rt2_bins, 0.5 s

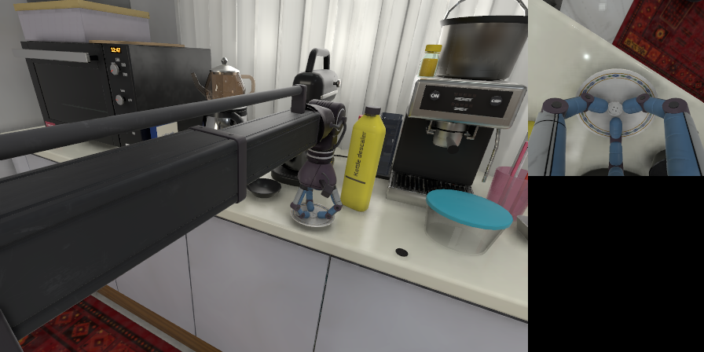R 880 -103 789, 0 0 -100, 0 100 0, 23, tips 0 -21 132, 16 9 132, -17 10 132. Camera 303 -246 1154, 82 40 -41, 45 -89 4

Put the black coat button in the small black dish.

0 128 128 139 128 128 128 213 128 129 128 129 129 128 128 128 128
